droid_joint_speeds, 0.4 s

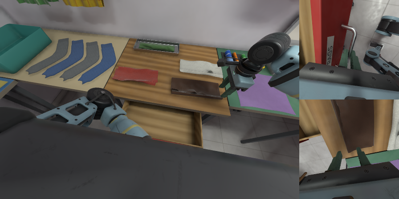R joints 104 50 -73 100 80 -97 -40, 529 -282 849, -1 -1 -100, 100 -3 -1, 46. L joints 87 2 -115 127 34 -106 39, 225 -4 689, 33 1 -95, -95 1 -33, 10. Torso joints 356. Base. Head 10 60. Camera 198 12 1240, 49 9 -87, 17 -98 0

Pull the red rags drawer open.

[0.00, 0.00, 0.00, 0.00, 0.00, 0.00, 0.00, 0.58, -0.08, -0.02, 0.01, 0.04, 0.03, -0.02, 0.04, 1.00, 0.000, 0.000, 0.000, 0.000, 0.00, 0.00]
